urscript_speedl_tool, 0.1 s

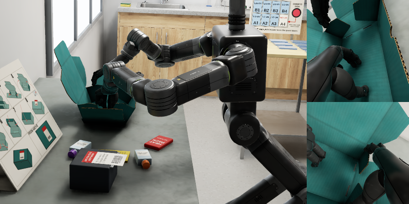R -140 558 1938, 6 98 -20, -100 8 6, 96, tips 15 -36 106, 21 130 107, 4 132 107, -13 131 104, -31 125 83. L -142 623 1789, 0 100 0, 35 0 -94, 53, tips 15 -13 124, 24 -81 125, 6 -81 125, -10 -40 66, -22 -39 60. Base. Camera 1490, 1 30 95, 100 -4 0

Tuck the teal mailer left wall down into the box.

speedl(in_tool([-0.012, -0.066, 0.050, -0.27, -0.01, 0.04]), a=5) # right
rq_move(0) # right
set_thumb([0.000, 0.000, 0.000]) # right
set_index([0.000, 0.000, 0.000]) # right
set_middle([0.000, 0.000, 0.000]) # right
set_ring([0.000, 0.000, 0.000]) # right
set_little([0.000, 0.000, 0.000]) # right
speedl(in_tool([0.000, 0.000, 0.000, 0.00, 0.00, 0.00]), a=5) # left
rq_move(110) # left
set_thumb([0.000, 0.000, 0.000]) # left
set_index([0.000, 0.000, 0.000]) # left
set_middle([0.008, -0.009, 0.001]) # left
set_ring([0.000, 0.000, 0.000]) # left
set_little([0.000, 0.000, 0.000]) # left
set_base([0.000, 0.000, 0.00])
